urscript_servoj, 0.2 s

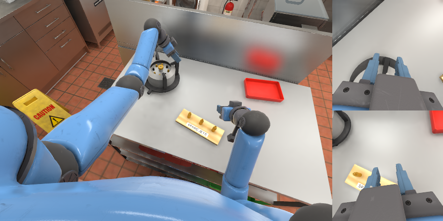R joints -4 -2 143 5 -99 -5, 482 -167 1057, 67 14 -73, 20 -98 0, 38. L joints -1 57 48 30 -88 -60, 776 95 1052, 25 -51 -82, -90 -44 0, 38. Torso joints 696. Base. Camera 96 14 1606, 50 11 -86, 21 -98 0
servoj([-0.0694, -0.0315, 2.4944, 0.0915, -1.7192, -0.0804]) # right
rq_move(152) # right
servoj([-0.0127, 0.9888, 0.8392, 0.5273, -1.5317, -1.0385]) # left
rq_move(153) # left
set_torso([0.696])
set_base([0.000, 0.000, 0.0000])

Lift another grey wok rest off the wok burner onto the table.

servoj([-0.0126, 0.9862, 0.8316, 0.5271, -1.5217, -1.0424]) # left
set_base([0.000, 0.000, 0.0001])
